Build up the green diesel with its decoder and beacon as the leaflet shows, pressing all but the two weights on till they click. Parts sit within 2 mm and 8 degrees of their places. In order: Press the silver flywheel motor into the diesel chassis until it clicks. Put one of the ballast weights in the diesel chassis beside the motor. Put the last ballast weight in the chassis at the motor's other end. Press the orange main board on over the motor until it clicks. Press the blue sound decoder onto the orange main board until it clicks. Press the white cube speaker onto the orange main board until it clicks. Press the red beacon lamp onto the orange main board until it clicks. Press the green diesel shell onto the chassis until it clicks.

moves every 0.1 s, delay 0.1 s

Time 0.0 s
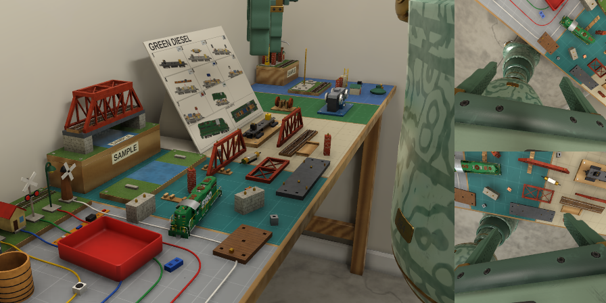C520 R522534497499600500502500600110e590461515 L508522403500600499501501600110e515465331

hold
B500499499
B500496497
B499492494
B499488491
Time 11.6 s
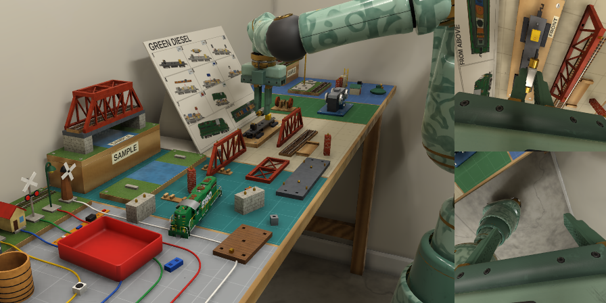C520 R661534637500600500565500576110e725461607 L524591569500600500590500456014e531530497

L497508504501500499500
L498511503
L499511501
L500509500
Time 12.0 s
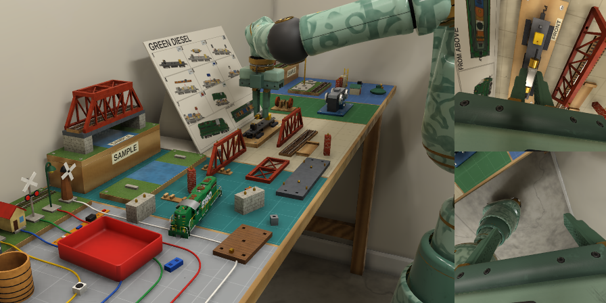C520 R661534637500600500565500576110e725461607 L523594570501600501590499456014e532532498

L501506500
L501505500
L501506500
L500506500
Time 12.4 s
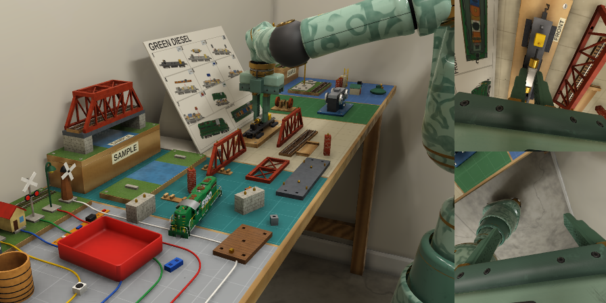C520 R661534637500600501565500576110e725461607 L523597570500600500590500456014e532533499

L501506500
hold
hold
hold
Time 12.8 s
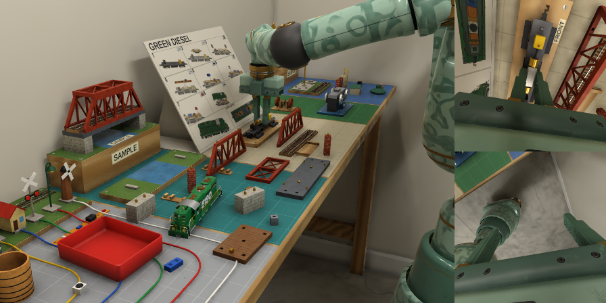C520 R661535637500600500565500576110e725461607 L523598570501600501590500456014e533534499

hold
L499506499
L499510499
L499512499
L499514499
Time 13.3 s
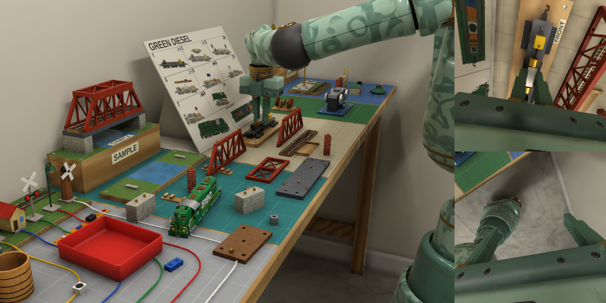C520 R661534637499600501565500576110e725461607 L523599570501600502590500456014e533535499

hold
L499512499
L499507498
L499502498
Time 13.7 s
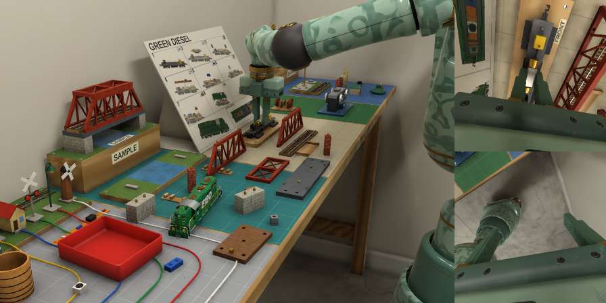C520 R662534636499600501565500576110e725461608 L523599570501600502590500456014e533535499

L500498499
L500496499
L500496499
hold
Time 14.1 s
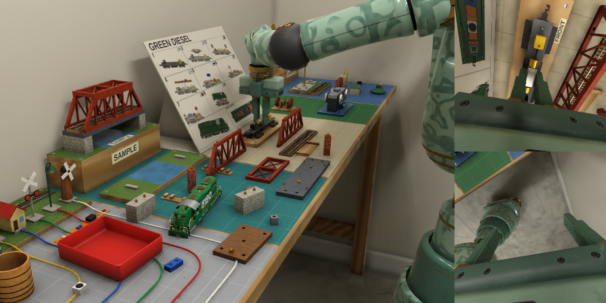C520 R661534637500600500565500576110e725461607 L523598570501600501590500456014e533534499

L500498500
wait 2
L500500500
L501502500500500500510
L501501499500500500508
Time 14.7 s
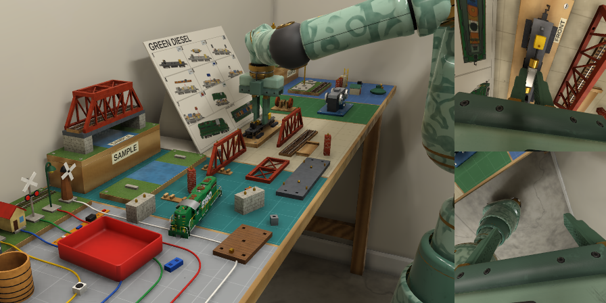C520 R661534637500600501565500576110e725461607 L523598570501600501590500456014e533534499

L500500499
hold
hold
hold
L500490499500500500505
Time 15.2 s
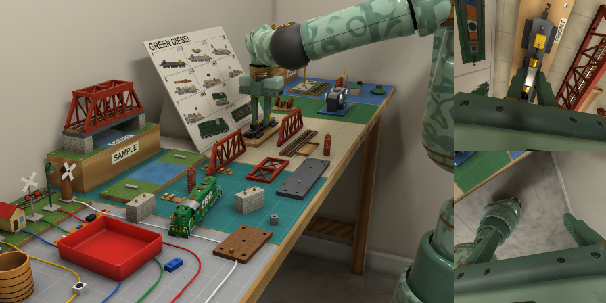C520 R661534637500600500565500576110e725461607 L523598570501600501590500456022e533534499

L500479497
L500469488500499500500
L500465476500497500500
L500469461500496500500
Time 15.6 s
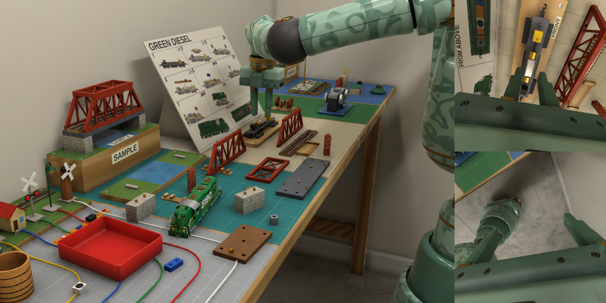C520 R661535637500600500565500576110e725461607 L523590568500600501590500456027e530530496

L499479449500495500500
L499488443499494499500
L499494441499494499500
L499498440499493499500
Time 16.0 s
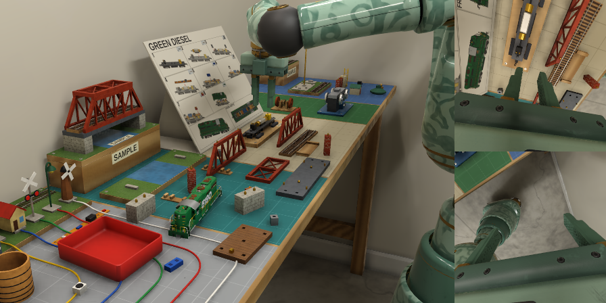C520 R661534637500600500565500576110e725461607 L522580548500600502593501463027e525524475

L499500439499492499500
L499501439499492499500
L498500440499492500500
L498501440499492500500
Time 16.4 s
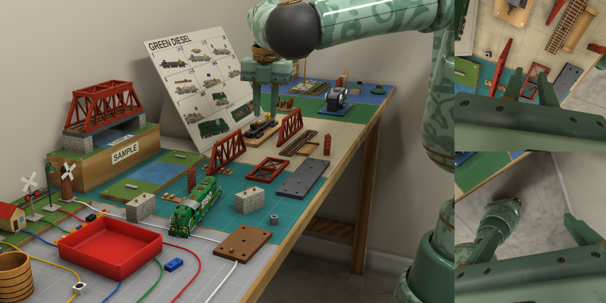C520 R661534637500600500565500576110e725461607 L522580522500600501597500474027e527521449

L499501440499492499500
L499501440499492499500
L499500440500492500500
L498500441500492500500
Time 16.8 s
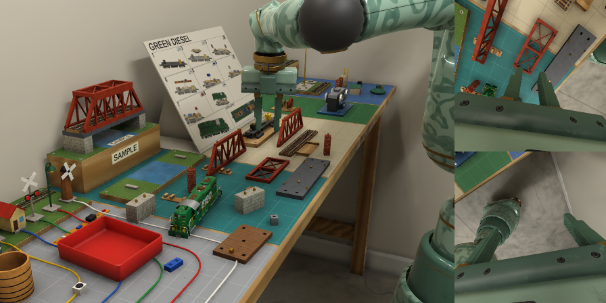C520 R661534637500600500565500576110e725461607 L521580496500600501599500486027e538514426

L498500442499493500500
L498501442499493500500
L498503441499493500500e539480472
L498508441499493500500
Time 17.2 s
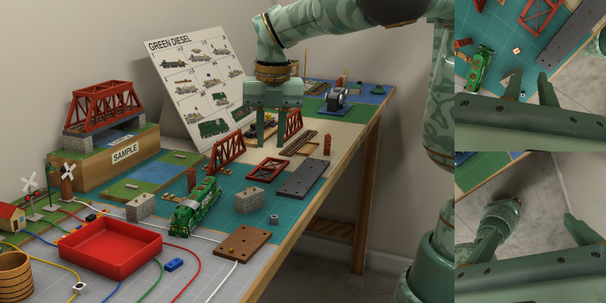C520 R661534637500600500565500576110e725461607 L521580470500600501600500497027e555503409

L499513445500494500500
L499522453500495500500
L498529464500496500500
L499528480
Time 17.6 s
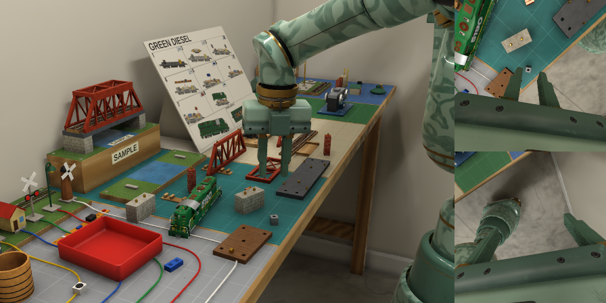C520 R661534637500600500565500576110e725461607 L521586446500600501600500507027e568497402

L500523492
L500513498499500500500
hold
hold
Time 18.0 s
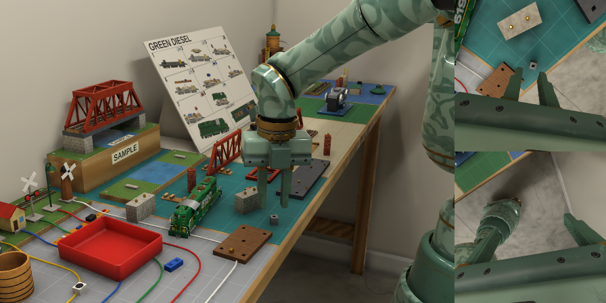C520 R661534637500600500565500576110e725461607 L520596440500600500600500508027e566499403

L500499501
L500501501
L502509501
L504516501e495507502
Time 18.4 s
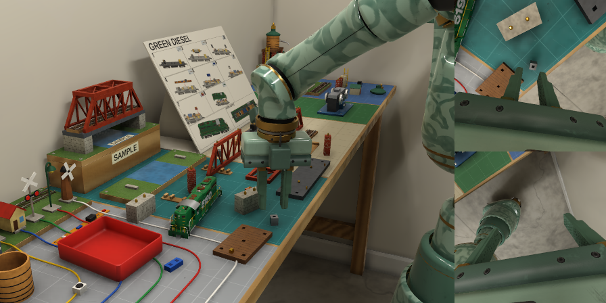C520 R661534637500600501565500576110e725461607 L521597440500600500600500508027e565499403

L503517501e496508501
L501514501e495506502
L500509500e496503502
L500504500500499500500e498501501
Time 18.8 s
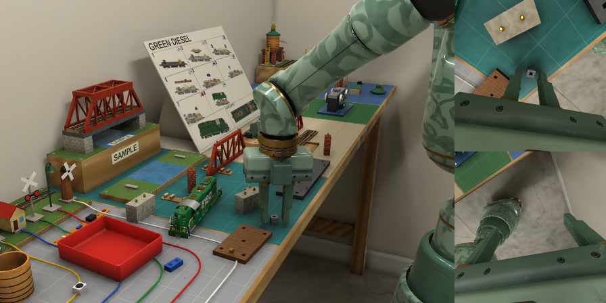C520 R661534637500600501565500576110e725461607 L522604441500600500600500508027e563502404

L500501500e498499501
Le500500500
hold
L500500500500500500473
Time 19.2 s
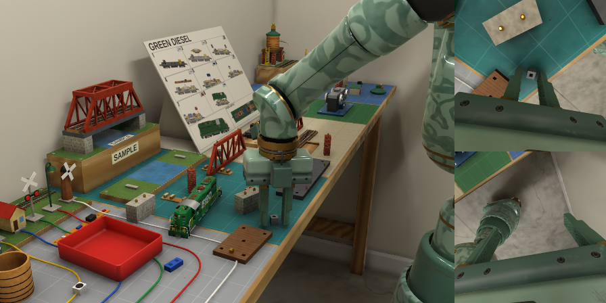C520 R661535637500600500565500576110e725461607 L522604440500600500600500509027e562502404

hold
hold
hold
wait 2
L501490500
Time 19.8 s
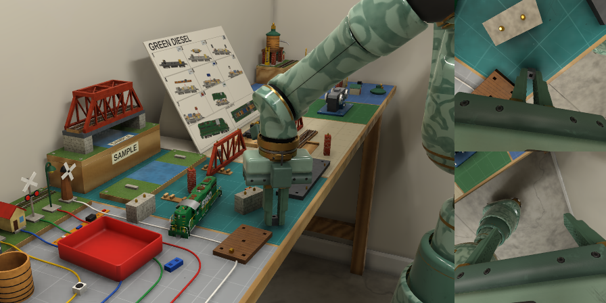C520 R661534637500600501565500576110e725461607 L521604440500600500600500509012e562502404

L501479500500501500500
L500466502
L500457508500502500500
L500459524500505500500
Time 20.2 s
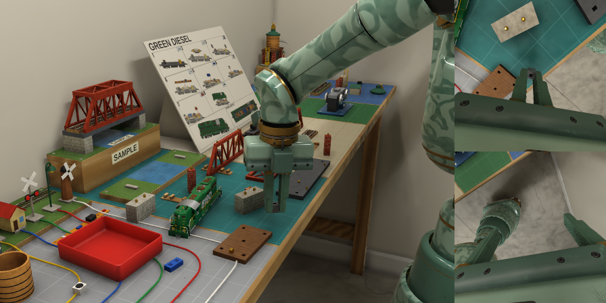C520 R661534637500600501565500576110e725461607 L521596441500600500600500508012e566499402

L499467540500506499500
L497478551500507499500
L497488556500508500500
L497494558500508500500
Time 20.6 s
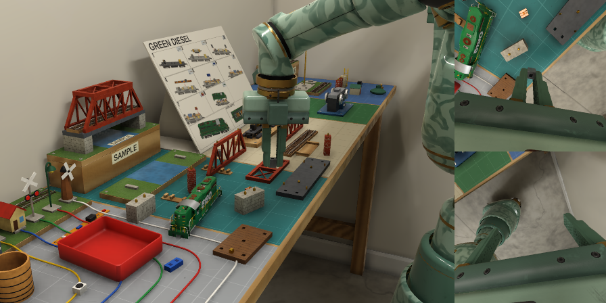C520 R661534637500600501565500576110e725461607 L521581457500600500600500500012e562499404

L498497559501508500500
L498499559501508500500
L497499558500509500500
L497499558500509500500e466522543
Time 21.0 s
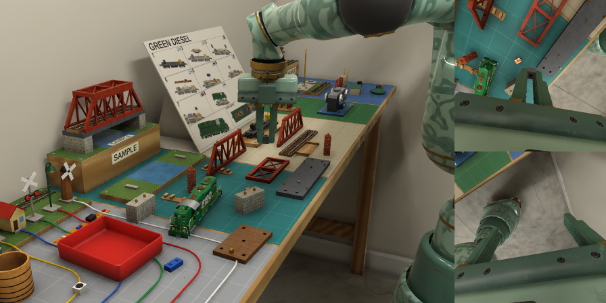C520 R661534637500600501565500576110e725461607 L519580482500600500599500487012e546509417

L497499558501509500500e470516546
L497499558501509501500
L498500557500508501500
L498500558500508500500
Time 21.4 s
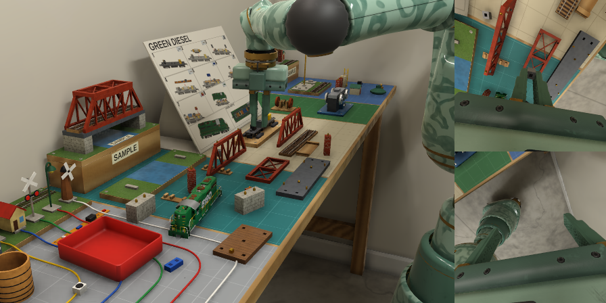C520 R661534637500600501565500576110e725461607 L517580508500600500596499474012e532518438

L497501558501508500500
L497503557501507501500
L497507556501507501500
L497513551501506501500
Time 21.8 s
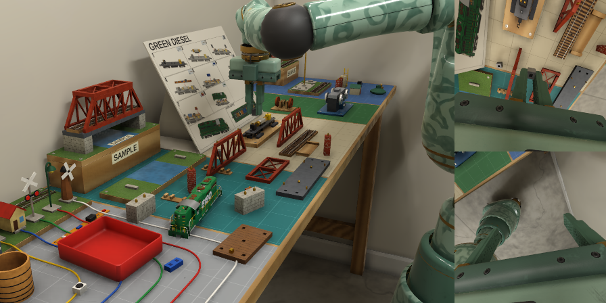C520 R661534637500600501565500576110e725461607 L516580534501600499593499463012e525523463

L498519543501504500500
L499521527501502500500
L499520512
L499513503
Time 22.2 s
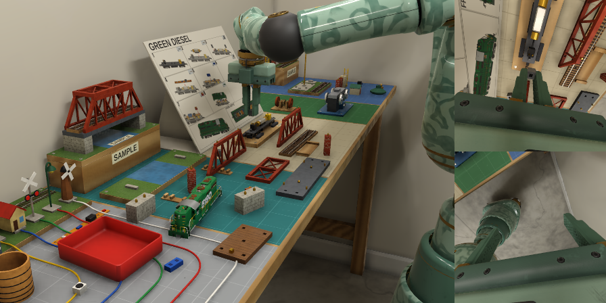C520 R661535637500600500565500576110e725461607 L515588553501600499590499456012e526528481

hold
hold
hold
L500504499
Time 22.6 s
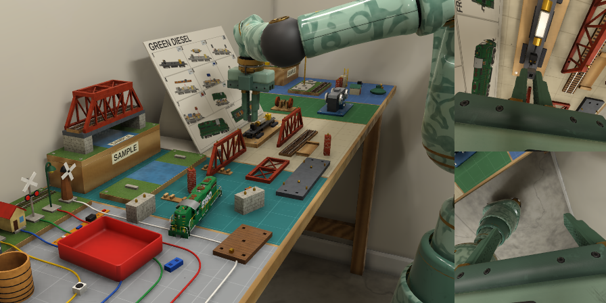C520 R661534637500600500565500576110e725461607 L515591553500600500590500456012e527530482

L500508499501501500500
L500508499
L500506499
L500505500
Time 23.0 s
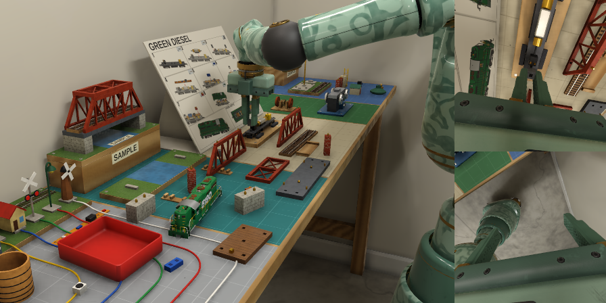C520 R661534637500600500565500576110e725461607 L515594553500600501590500456012e527532482

L501505501
L500505500
L500505500
L500504500
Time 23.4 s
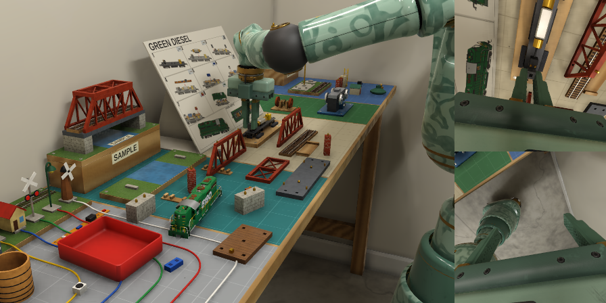C520 R661534637500600500565500576110e725461607 L515596553500600501590500456012e528533482

L500504499
L500503499
L500502500
L500501500
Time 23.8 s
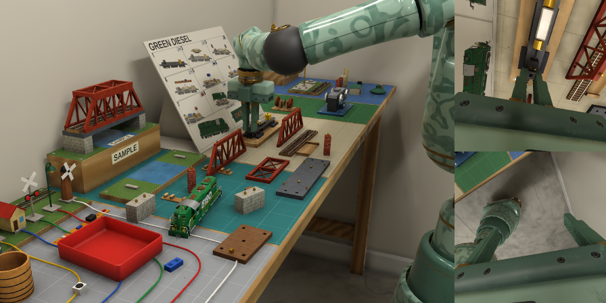C520 R661534637500600500565500576110e725461607 L515598553500600501590500456012e528534482

hold
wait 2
L500500500500500500515
hold
hold
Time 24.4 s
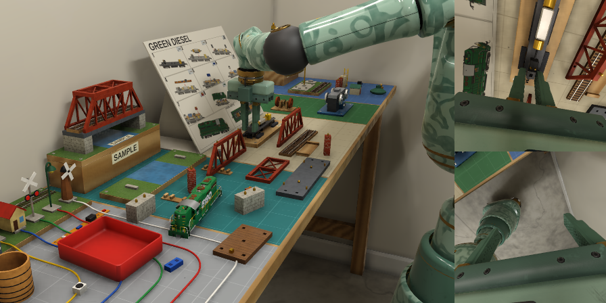C520 R661534637500600500565500576110e725461607 L515598553500600501590500456027e528534483

hold
L501499499
hold
hold
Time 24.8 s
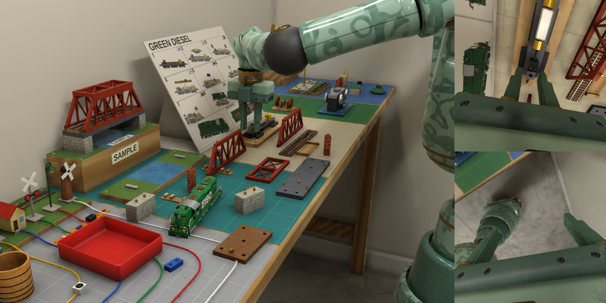C520 R661534637500600500565500576110e725461607 L515598553500600501590500456027e528534483

hold
L500490500
L500480499500498500500
L497472496500491500500
L495469493500482499500
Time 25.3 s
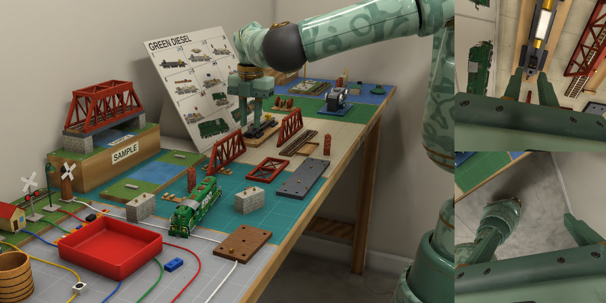C520 R661534637500600500565500576110e725461607 L515594553500600501590500457027e527532482

L492473490500472499500
L490481487499465499500
L489487486499462499500
L488491486500462500500
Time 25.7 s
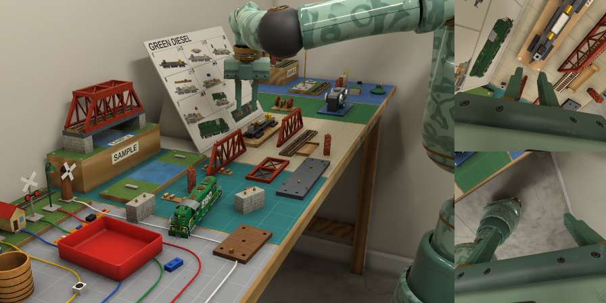C520 R661534637500600500565500576110e725461607 L511583549500600501600500495027e525524478

L488495484500462500500
L488496484500462499500
L487498485500462499500
L487499485499462499500
